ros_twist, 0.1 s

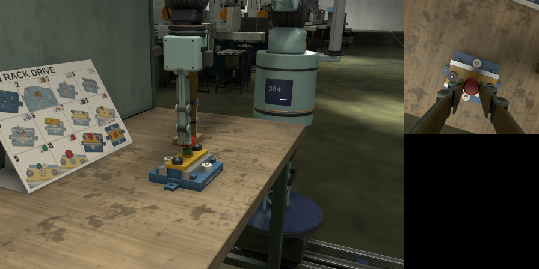R 1020 -25 119, 0 0 -100, -98 -18 0, 38. Base. Camera 1849 387 401, -87 -39 -30, -41 91 1

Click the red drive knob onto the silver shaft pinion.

twist: {linear: {x: 0.002, y: -0.001, z: -0.026}, angular: {x: 0.00, y: 0.00, z: 0.00}}
gripper: {position: 0.029}
cmd_vel: {linear: {x: 0.000, y: 0.000}, angular: {z: 0.00}}
